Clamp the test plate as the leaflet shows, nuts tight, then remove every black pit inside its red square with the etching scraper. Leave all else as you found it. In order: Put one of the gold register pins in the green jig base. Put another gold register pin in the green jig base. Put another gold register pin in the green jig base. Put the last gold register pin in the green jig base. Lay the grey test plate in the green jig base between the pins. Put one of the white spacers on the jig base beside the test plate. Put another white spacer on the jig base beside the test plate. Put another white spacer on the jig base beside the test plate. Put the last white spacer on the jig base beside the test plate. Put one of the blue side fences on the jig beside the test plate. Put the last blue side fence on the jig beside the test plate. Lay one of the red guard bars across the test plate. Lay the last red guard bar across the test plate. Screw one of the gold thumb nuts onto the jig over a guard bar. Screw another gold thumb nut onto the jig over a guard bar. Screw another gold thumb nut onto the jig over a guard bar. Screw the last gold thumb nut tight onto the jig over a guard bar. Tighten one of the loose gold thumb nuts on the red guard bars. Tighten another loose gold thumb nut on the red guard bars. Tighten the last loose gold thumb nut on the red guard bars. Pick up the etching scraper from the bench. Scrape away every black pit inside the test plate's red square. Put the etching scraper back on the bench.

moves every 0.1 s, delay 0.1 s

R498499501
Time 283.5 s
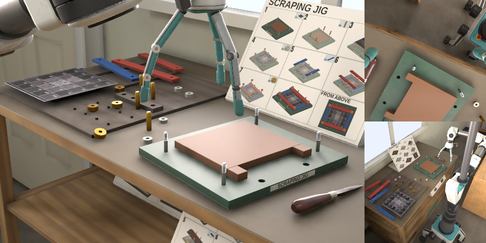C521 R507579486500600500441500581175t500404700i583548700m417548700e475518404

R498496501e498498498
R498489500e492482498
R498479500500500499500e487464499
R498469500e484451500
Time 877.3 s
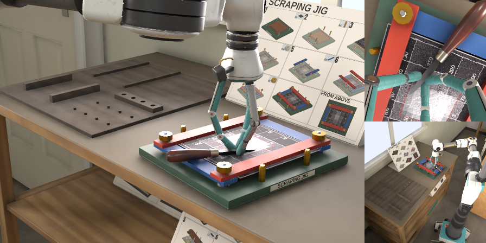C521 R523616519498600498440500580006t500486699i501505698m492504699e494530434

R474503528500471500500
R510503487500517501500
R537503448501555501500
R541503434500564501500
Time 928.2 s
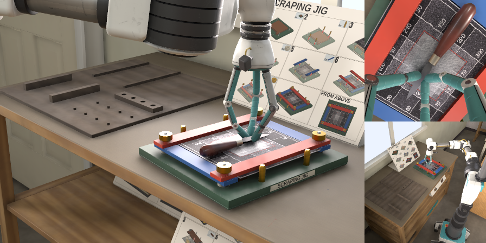C521 R534615529498600498434501575001t500488698i503502699m495502699e498537446

R498502499t500517494i476485486m524487487
Rt500509498i482489491m517490492
Rt500504500i489493495m511494495
Rt500502500i492494496m508496496
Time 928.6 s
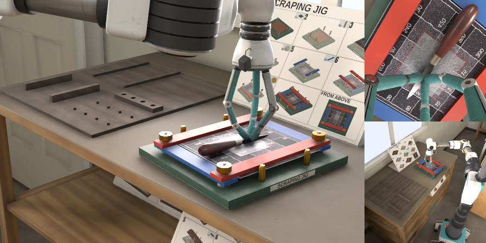C521 R534615529498600498434501575001t500488698i503502699m495502699e498537446

hold
R495503503500495500500m508496497
R488503510500488500500
R482503516500480500500
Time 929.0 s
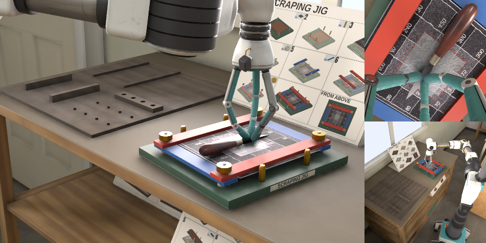C521 R533615529499600498431501572002t500486698i503502699m494501699e498537446

R477503521500476501500
R488502510500490501500
R509502490500517501500i492496497
R527502467501543500500
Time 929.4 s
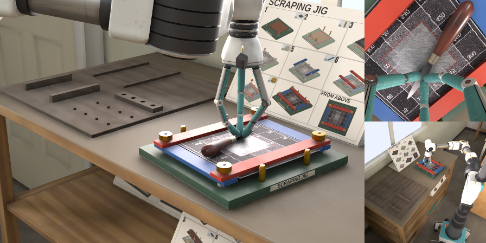C521 R529615533499600497422501563002t500487698i503502699m495502699e498538449

R534503448500559500500
R522503460500541500500
R499503498500500500500
R474503534500459500500
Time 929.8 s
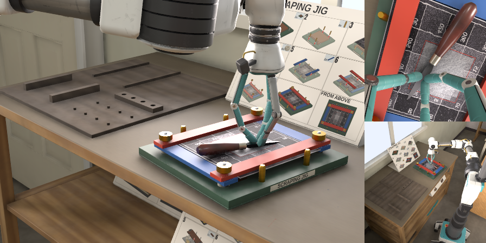C521 R537615522498600499457500590002t500487698i503503699m494502699e496535441

R453502553499433500500e508514533
R462502539499450500500e505510523
R494502506500493500500m508497497
R526502471501538501500
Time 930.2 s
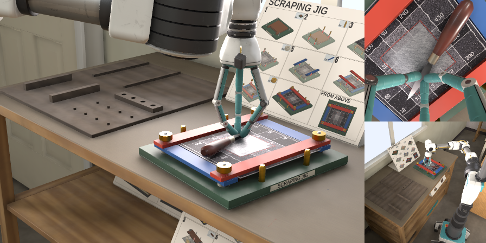C521 R527615534499600497418501557003t500486698i503502699m495502699e498538449

R540502445501566501500
R529502455500550501500
R504502493500506500500
R476502531500462500500
